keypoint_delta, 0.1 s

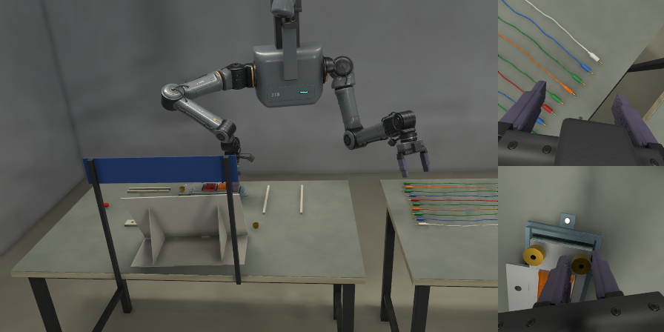R -132 896 1806, 0 100 0, 26 0 -97, 31. L 607 771 1582, 16 91 -39, -93 0 -37, 94. Base. Camera 958, -3 40 91, 100 7 0

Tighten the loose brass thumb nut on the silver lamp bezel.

R500500500491500479509500520 L500500500 B500500500
